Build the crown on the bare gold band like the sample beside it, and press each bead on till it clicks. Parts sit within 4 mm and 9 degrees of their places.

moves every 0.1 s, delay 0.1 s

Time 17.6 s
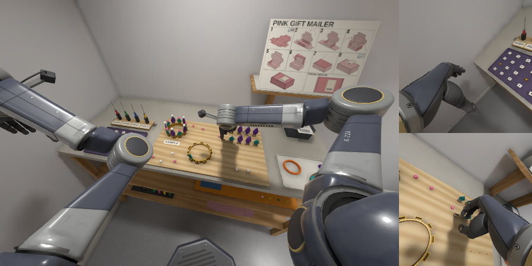C545 R530628371500600501535499594023t515528624i524566625m506565625r490541566l479539559e589552313 L370584331500600499589500454096t515512623i521394624m504394625r487393622l472396602e451579304

R525513513500491500500
R511514506500495500500 L499500499
R502513501
R499508499
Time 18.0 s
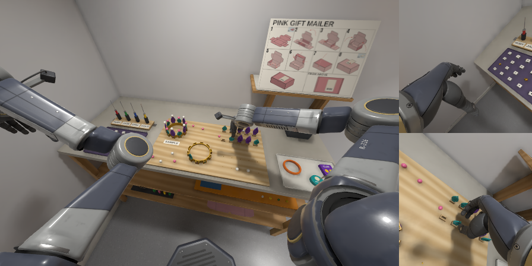C545 R543634378500600500520500598023t515528624i524566625m506565625r490541566l479539560e597555307 L370583331500600499589500454096t515512623i521394624m504394625r487393622l472396602e451579304

R499502499
hold
hold
hold
hold
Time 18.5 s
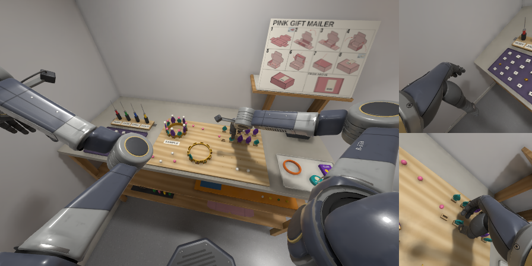C545 R542636378500600500520500598023t515528624i524566625m506565625r490541566l479539560e597557308 L370583331500600499589500455096t515512623i521394624m504394625r487393622l472396602e451579304

hold
R499498499
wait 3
R500505499t500505500i500495500m500495500
R501511499
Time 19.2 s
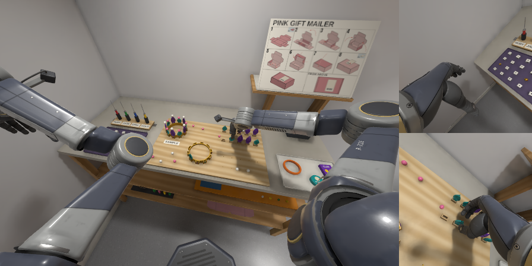C545 R542636378500600500520500598023t515528624i524566625m506565625r490541566l479539560e597557308 L370583331500600499589500454096t515512623i521394624m504394625r487393622l472396602e451579304

R500512499i500495500m500495500e498506503
R500509499t500504500i500495500m500495500
R500505498t500504500i500495500m500495500
Rt500504500i500495500m500495500
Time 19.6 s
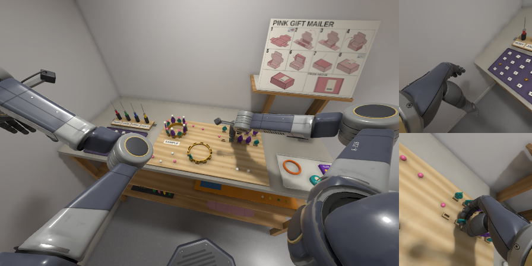C545 R543641378500600500520500598012t515533624i524560625m506560625r490541566l479539560e597559309 L370584331500600499589500454096t515512623i521394624m504394625r487393622l472396602e451579304

Rt500504500i500495500m500495500
Rt500504500i500495500m500495500
Rt500504500i500495500m500495500
Rt500504499i499498499m500499499
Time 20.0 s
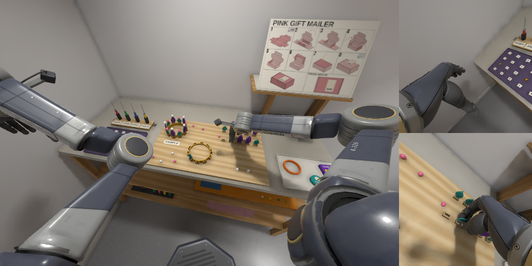C545 R543641378500600500520500598002t515537625i524554626m506554626r490541566l479539560e597559309 L370584331500600499589500454096t515512623i521394624m504394625r487393622l472396602e451579304

Rt501511496i498496498m500497497r500500498l500501498
R499498499t502517493i498494497m499494496r500500497l501500497
R499489499t502517493i498492497m499493496
R498479499500499500500i498491496m499491496r500500497l501500497
